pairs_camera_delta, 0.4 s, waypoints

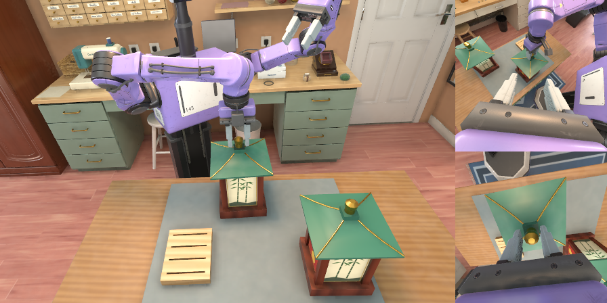R 31 -31 807, 7 79 61, 100 -7 -2, 38. L 191 -308 777, -49 87 9, -65 -43 63, 56. Base. Camera 733, -7 -79 -61

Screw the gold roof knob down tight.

R: position x=+0 y=+0 z=+0 rotation rx=-0.6 ry=-5.8 rz=-4.4 | L: position x=+0 y=+0 z=+0 | base forward=+0 left=+0 turn_left=+0.0
